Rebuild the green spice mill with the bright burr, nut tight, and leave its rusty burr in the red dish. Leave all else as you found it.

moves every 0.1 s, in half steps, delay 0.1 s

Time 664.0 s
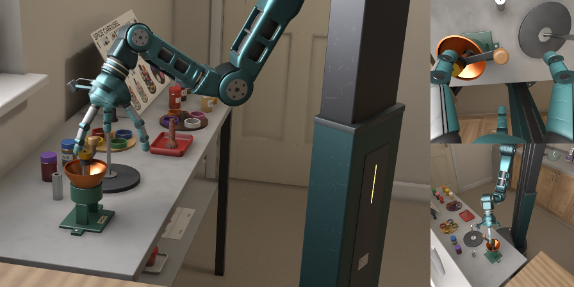C522 R446652621499600500573500568148t500414651i573542652m427542652e516626650

R535500480t500506502
R530502468
R519504460t500499500
R503502462
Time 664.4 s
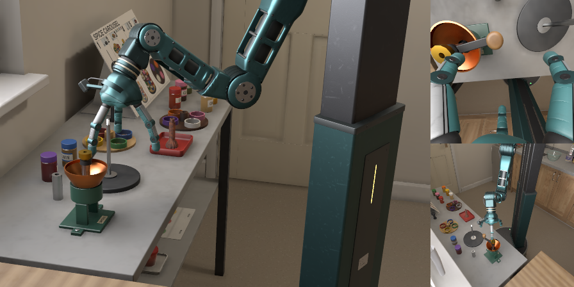C522 R452652617500600500573500569147t500424655i573542652m427542652e519627649

R489502468t500493498
R475502482t500492497
R469498495t500492497
R468498508t500492497
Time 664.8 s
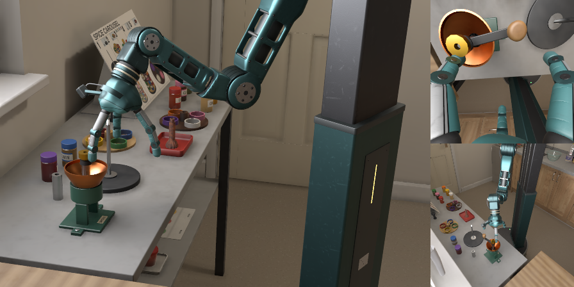C522 R450653612501600500571500570148t500421654i573542652m427542652e516626647

R467498521t500493498
R471498531t500497499
R483500536t500501501
R498500531t500505502
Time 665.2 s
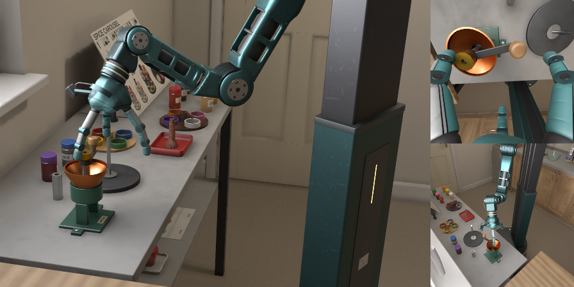C522 R444652616500600500571500570148t500408649i573542652m427542652e513624648

R511500527t500507503
R523500516t500508503
R530500506t500508503
R532500495t500509504
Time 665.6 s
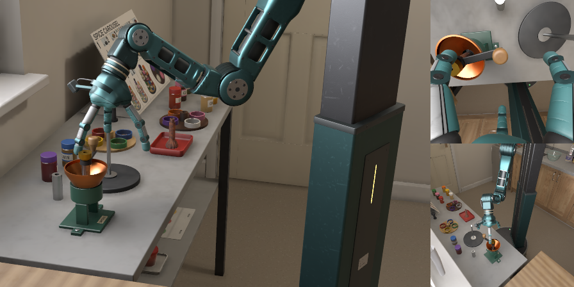C522 R446652621500600500573500569148t500411651i573542652m427542652e516626650

R533502482t500507503
R533504468t500506502
R526506458t500502501
R506502459t500498499
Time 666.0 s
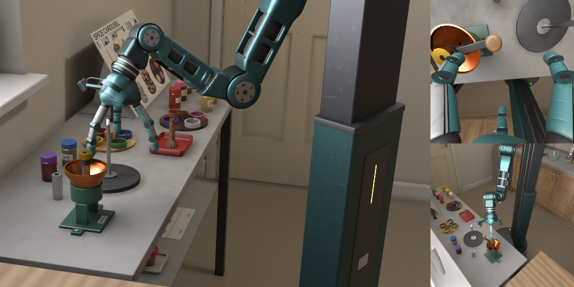C522 R452652617500600500573501568147t500423655i573542652m427542652e519627649

R489500468t500495498
R475500485t500494498
R472500498
R480498503t500495498
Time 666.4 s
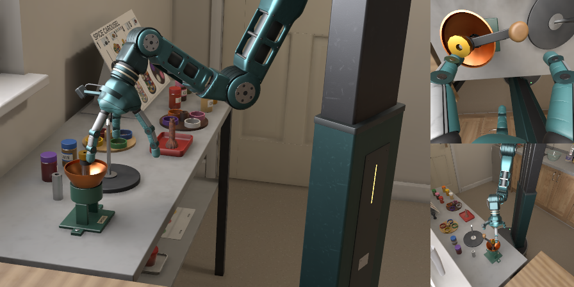C522 R450653612501600500571500570148t500419654i573542652m427542652e516625646

R489498506
hold
hold
hold
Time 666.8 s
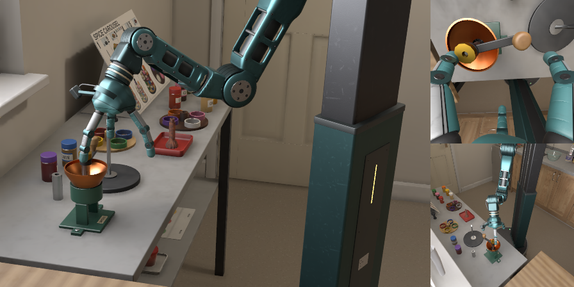C522 R448653612500600500571500571148t500414651i573542652m427542652e515625646

Rt500501501
Rt500502501
R492500512
R482500519t500503501
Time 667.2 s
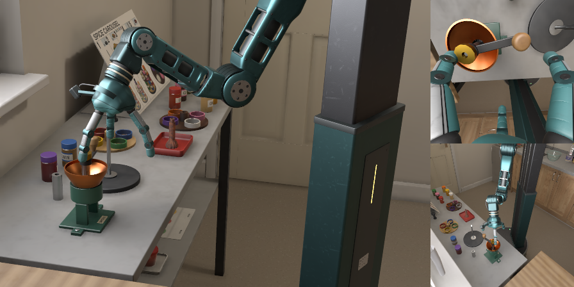C522 R448653612500600500571500571148t500413652i573542652m427542652e514625647

R480500528t500504502
R483500533
R495500534t500508503
R509500531t500510503
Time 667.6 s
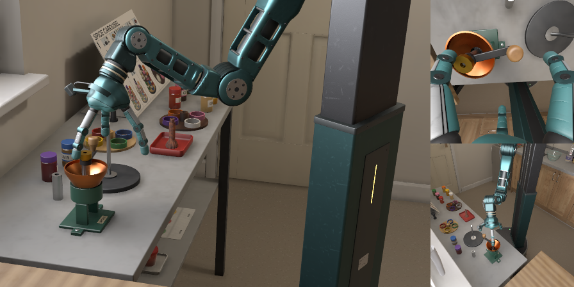C522 R444653616500600500571500570148t500410651i573542652m427542652e513624648

R522502523t500510503
R532502513t500510503
R535502500t500508503
R533500485
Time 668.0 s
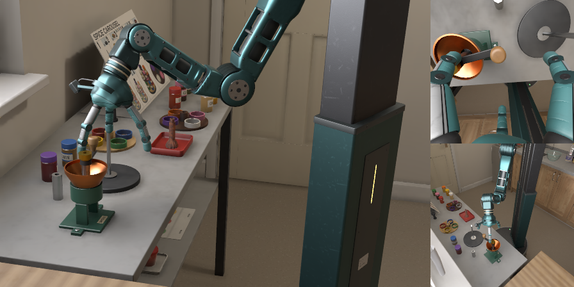C522 R448653621500600500573500569148t500421654i573542652m427542652e517627650

R527500474t500500501
R519502468t500497499
R503502470t500494498
R492500473t500493498
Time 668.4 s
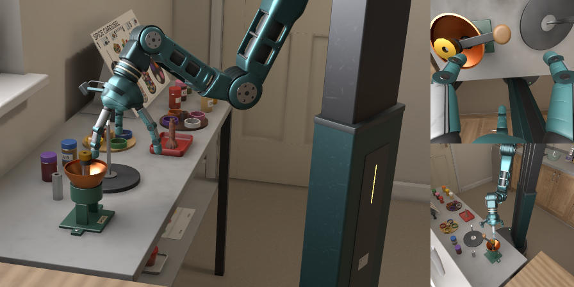C522 R452653615500600500572500569146t500425655i573542652m427542652e519627648

R480500481t500491497
R470500491t500491497
R468498505t500491496
R469498518t500491497
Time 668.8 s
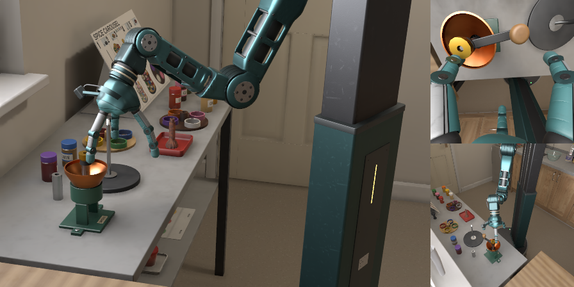C522 R449653612501600500571499571148t500418653i573542652m427542652e515625647

R478500521
R491500516
Rt500504501
Rt500506502
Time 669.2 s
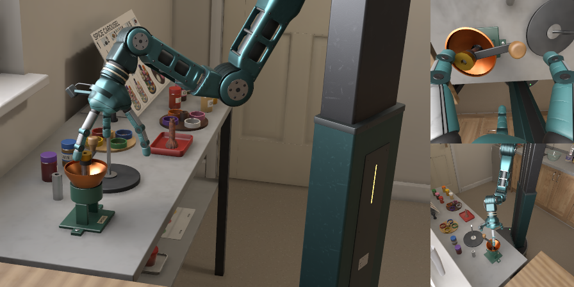C522 R445653614500600500571500570148t500408649i573542652m427542652e513625647

R500500503t500508503
Rt500509503
R496500516t500509504
R492500526t500509504
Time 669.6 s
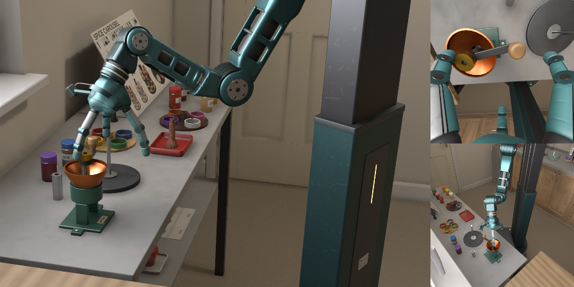C522 R445653614500600500571500570148t500410650i573542652m427542652e513624647

R498500531t500511504
R509500531t500511504
R521502525t500512504
R533502514t500511504
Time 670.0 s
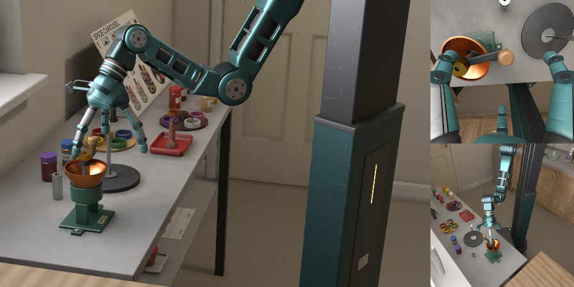C522 R445653620499600500572501569148t500415652i573542652m427542652e514625650

R537502502
R533500485
R525500474t500499499
R513502474t500494498
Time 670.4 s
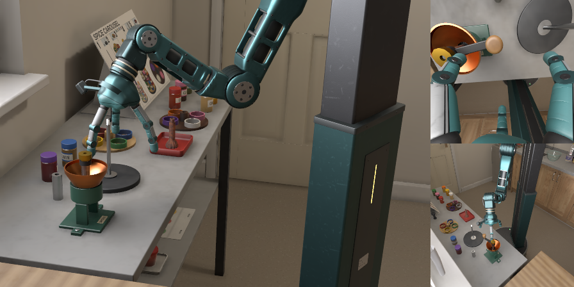C522 R451653619500600500572500569147t500424655i573542652m427542652e518627650

R502502474t500492497
R492500473t500490497
R481498479t500489496
R470498491t500490496
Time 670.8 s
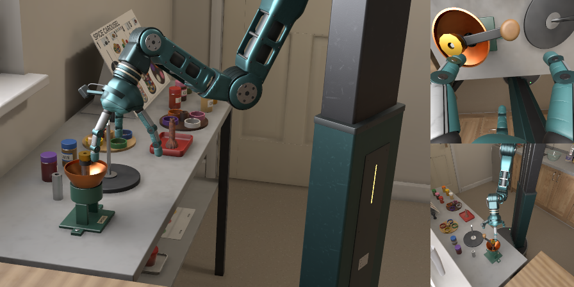C522 R452653613501600500571499570148t500421654i573542652m427542652e517626647

R466498504t500491496
R467498518t500493497
R474500528t500497499
R483500533t500501501
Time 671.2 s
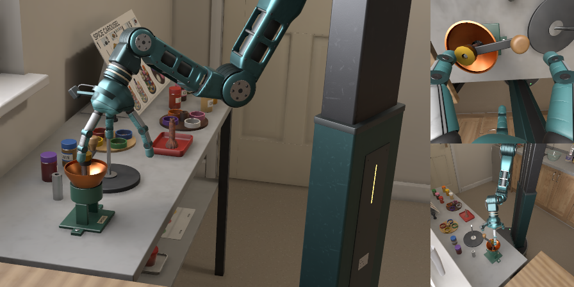C522 R446653613500600500571500570148t500409649i573542652m427542652e513625647

R495500528t500504502
R508500527t500507504
R519500518t500507503
R526500513t500510504
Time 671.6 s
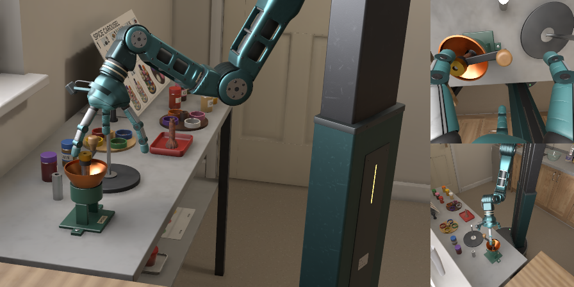C522 R445653619500600500572500569148t500408649i573542652m427542652e514626650

R510502512t500511505
R486502512t500511504
R470500494t500507502
R468498470t500499499
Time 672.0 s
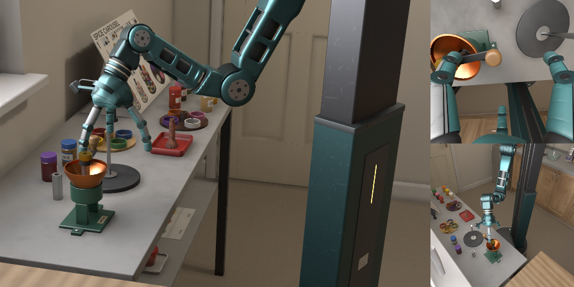C522 R443653621500600500572500569148t500420654i573542652m427542652e513625650

R478500471
R490500488t500496498
Rt500498499
hold
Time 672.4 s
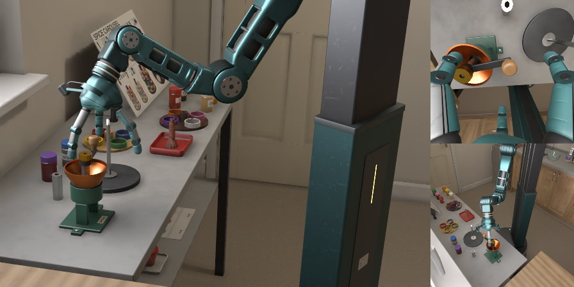C522 R440653617500600500572500570148t500417652i573542652m427542652e510623648

hold
hold
R506500476
R518500454
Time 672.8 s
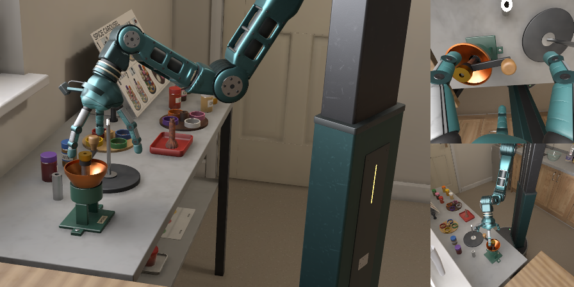C522 R441653617500600500572500570148t500416652i573542652m427542652e510623647

R540500458
R553500478
R533500503
R498500520
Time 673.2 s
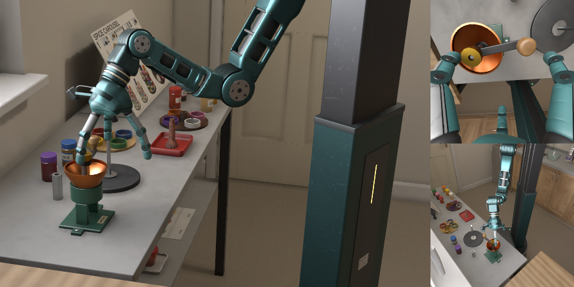C522 R449653610500600500572500570148t500416652i573542652m427542652e516626646

R481500523
R474500525
R477502528t500503502
R486502533t500505503
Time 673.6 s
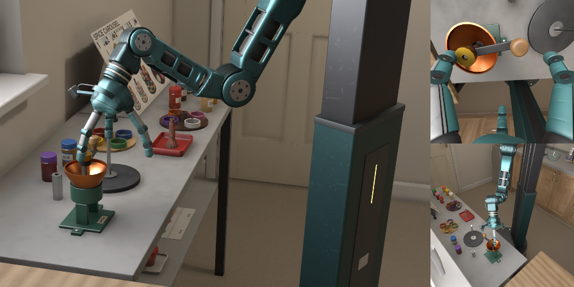C522 R445653614500600500571500571148t500410650i573542652m427542652e513625647

R498500534t500507503
R509500531t500510504
R522502521t500511504
R526502513t500511504
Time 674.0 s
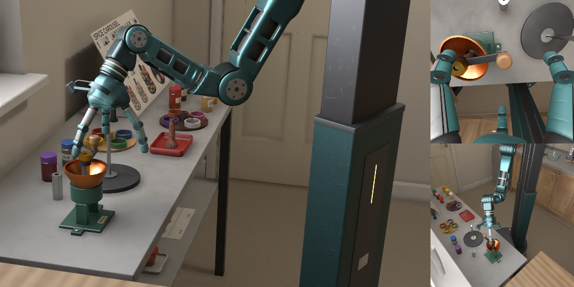C522 R445653620499600500572501569148t500411651i573542652m427542652e515626650

R507502512t500512504
R485500510t500510503
R469498490t500499500
R466500469t500495498
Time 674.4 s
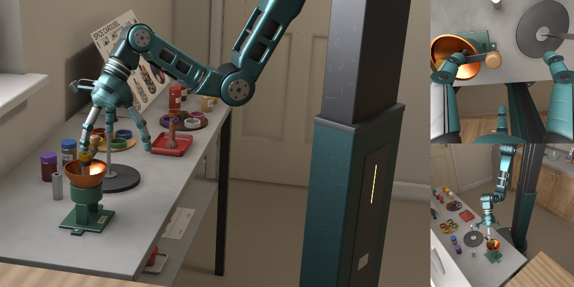C522 R443653621500600500572500569148t500422655i573542652m427542652e512624650

R478502474t500494498
hold
hold
hold
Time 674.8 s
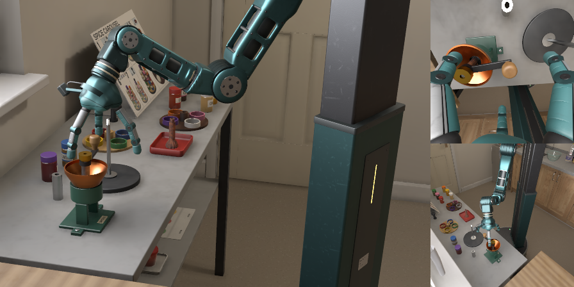C522 R440653617500600500572500570148t500417653i573542652m427542652e510623648

Rt500499500
hold
hold
R499502499
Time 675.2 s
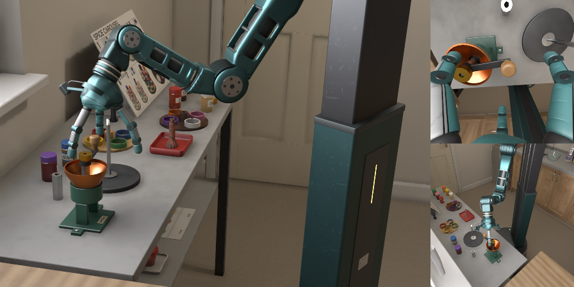C522 R440653617500600500572500570148t500415653i573542652m427542652e510623648

R500500500
hold
hold
hold
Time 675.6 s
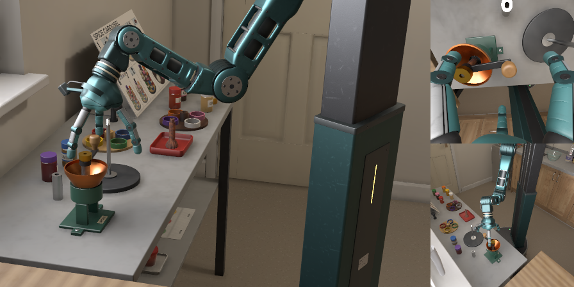C522 R440653617500600500572500570148t500415653i573542652m427542652e510623648

R499494499500484500500t500506500i494497500m505497500
R497486497500468500500t500511500i489494500m510494500
R496484496500464500500t500511500i489494500m510494500
R497488494500464500500t500504500i490494500m510494500
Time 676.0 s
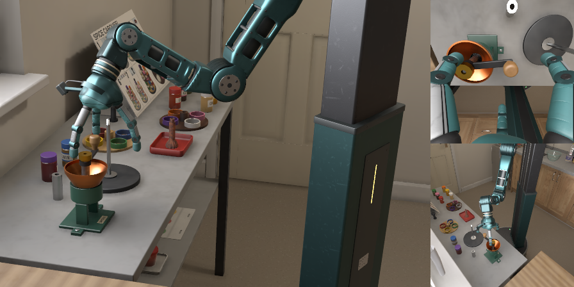C522 R440651617500600500560500580136t500422652i565537652m435538653e507621648

R500492492500464500500t500496500i489494500m510494500
R500492489500464500500i489494500m510494500
R494492486500464500500i490494500m510494500
R491494486500464497500t500498500i489494500m510494500
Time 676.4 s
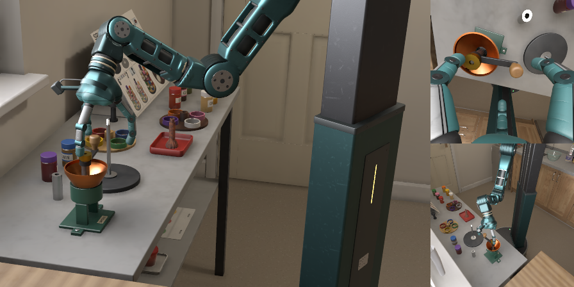C522 R439649614499600500533500594117t500419652i551529652m448530652e503618648

R493498488500464497500i489494500m510494500
R493498488500464500500i490494500m510494500
R494498486499464501500i490494500m510494500
R495498485500464500500i490494500m510494500
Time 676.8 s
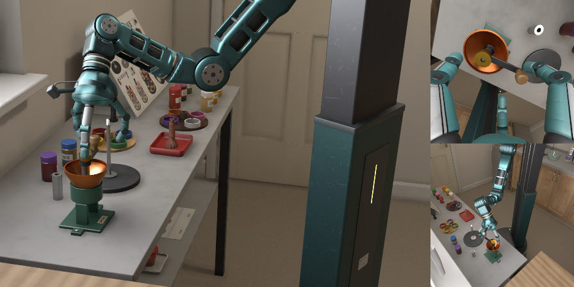C522 R437648611500600500506500600099t500418652i539522652m460523653e498614646

R494498486500464500500i490494500m510494500
R491498486500464500500t500502500i494497500
R494502486500464500500t500519501i494496498m507496498
R494502486500464500500t500513500i498499500m502499500
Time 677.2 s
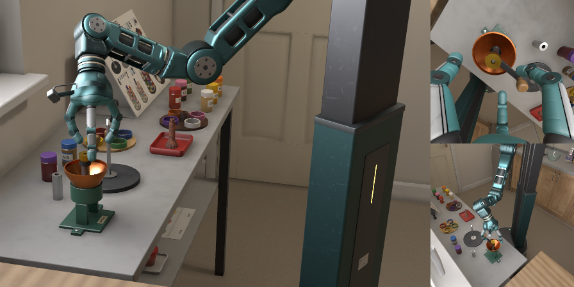C522 R436649608500600500478500598080t500424653i529517652m470517652e493609644

R494502486499464499500t500514499i498499500m503498500
R494502486499466499500t500511499
R494504489500466500500t500515500
R494504489500464500500t500515500
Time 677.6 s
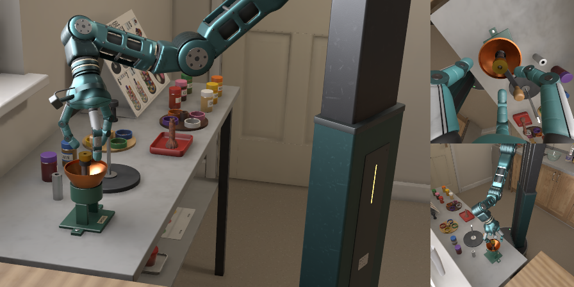C522 R434649605500600500452500588064t500443652i528516652m473516652e488603641

R493506488500464500500t500513500
R493508488500464500500t500512500
R495510490500464500500t500512500
R497510492501464501500t500512500
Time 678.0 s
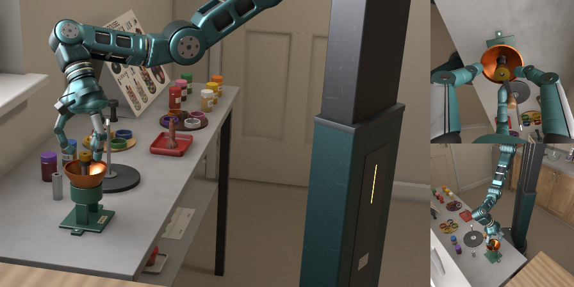C522 R433651603500600500430500571053t500459653i528516652m473516652e483595637

R497512494500464500500t500504499i493496499m506496499
R498512496500468500500t500511497i483490494m517490494
R500508500500480500500t500504500i501500500m499501500
R500502500t500508498i496497498m504498498
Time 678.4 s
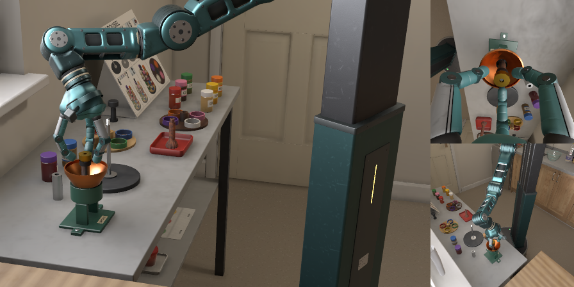C522 R433653602500600501416500555033t500469651i518510650m481511650e479587634

R500500500t500499501i510506503m490506503
Rt500498501i506504502m494504502
hold
hold
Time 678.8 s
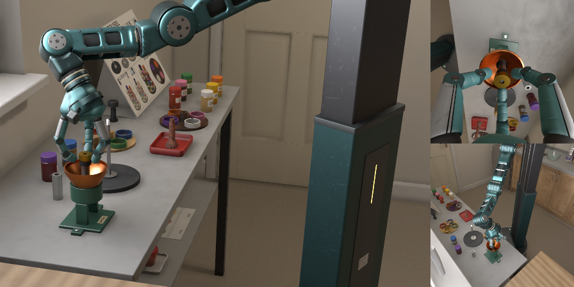C522 R433654602500600500415500553044t500469652i526515652m474515652e479586634

hold
R501498501
hold
hold
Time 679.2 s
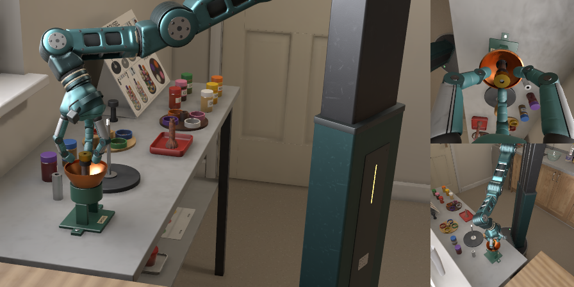C522 R433653602500600500416500554046t500469652i527516652m473516652e479587634

hold
Rt500505500i496497500m505497500
Rt500511500i491495500m510494500
Rt500512500i490494500m510494500
Rt500504499i495497498m506497498
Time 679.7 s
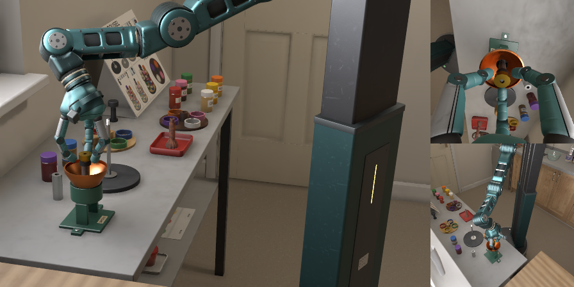C522 R433653602500600500416500554027t500479653i519511652m481511653e479587634

Rt500517492i478487488m522487487
R500500500t500530481i464479472m536479471
Rt500537474i458476461m542476460
Ri459476460
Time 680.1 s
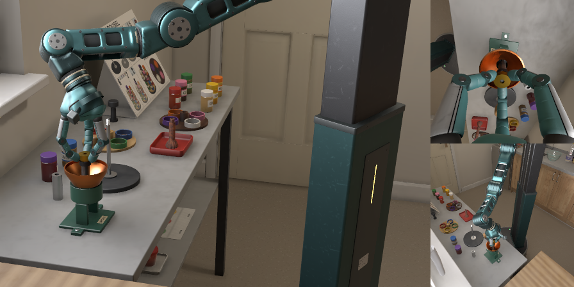C522 R433654602500600500416500554021t500481651i517510651m484509651e479587634

R499498499499520501500t500536474i458476460m541476460
R499498499499556501500t500537473i458475458m542476458
R499498499501582501500t500538471i456474454m543475454
R497498500500594500500m543475455
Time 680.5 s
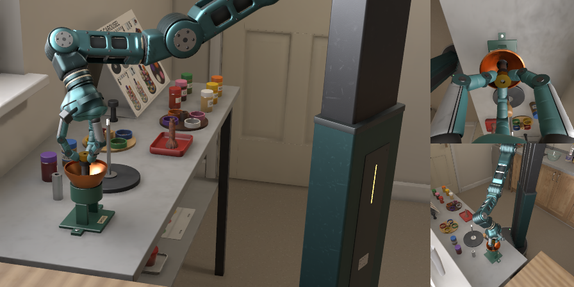C522 R433654602500600501447499585020t500482650i517510651m485509650e484597637

R497498500499584501500t500537472
R496496502499548501500t500536473
hold
hold
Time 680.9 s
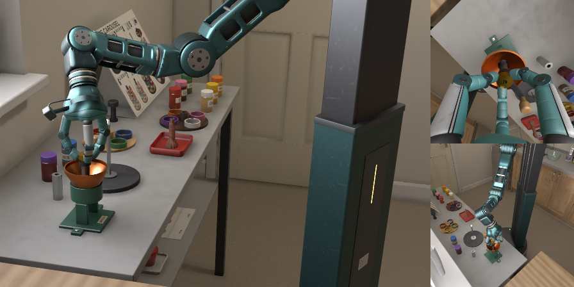C522 R434654601500600500471500596021t500484649i519511651m485509650e490605640

R493498504t500530480i457475462m539478464
R493500504t500514493i479488489m519489489
Rt500499500i500500501m501500500
Ri501500500m499500500
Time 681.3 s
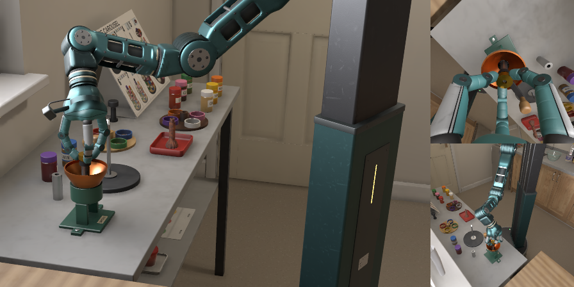C522 R434654601500600500472500596023t500482650i520511652m484509651e490605640

R495500506t500499499i501501499
R496498504t500500499i501501499m500500499
R497484503497502506500t500498499i504502500m497502499
R499468504495502511500t500488501i509505501m489507500
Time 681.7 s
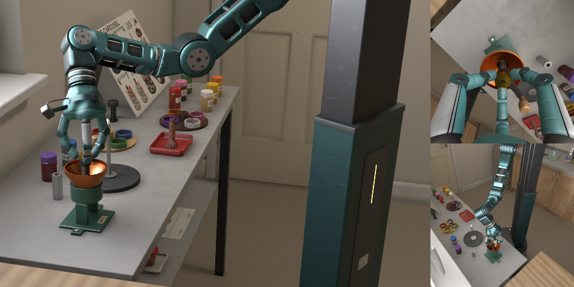C522 R433651602497600499474500596031t500478650i523513652m480511651e491606640

R502470504491500519500t500479502i513508501m482511501
R504480501487500526500t500478502i516509501m481511501
R504484501487500529500t500480501i517510500m483510501
R504484501487500529500t500487501i513508500m488507501
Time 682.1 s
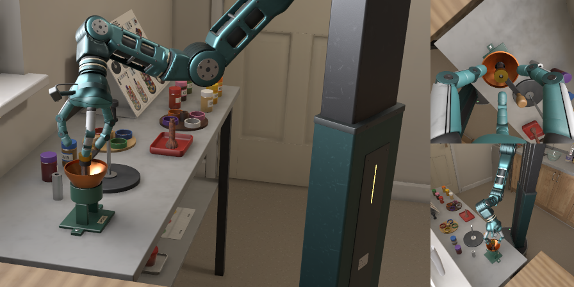C522 R433646602478597489473504596078t500452652i541523653m459524652e498614644

R503482500487500529500t500492500
R501478501485500527500
R501468501488500522500
R501460501493500513500
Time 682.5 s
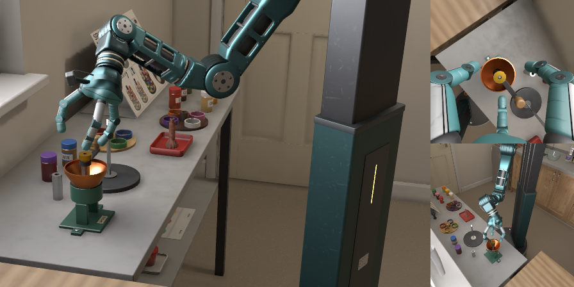C522 R433641602462590481472509596089t500447652i546526653m454526653e506621647

R501460501497500506500
R500466500
R499480499500500500500
R500492500
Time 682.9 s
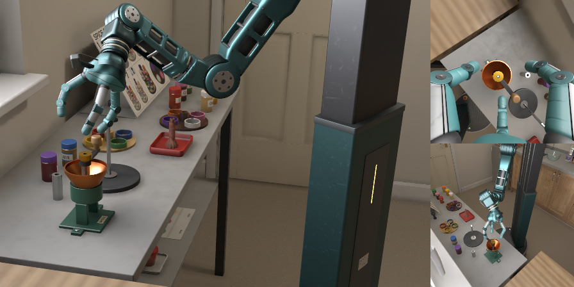C522 R433634602459589480472509596090t500447652i546527652m454526653e505620647

hold
hold
hold
hold
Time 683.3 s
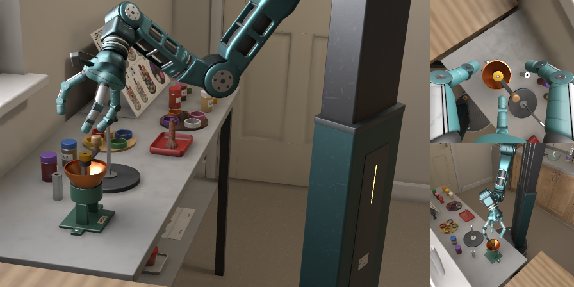C522 R433634602459589480472509596090t500447652i546527652m454526653e505620647

hold
hold
hold
hold
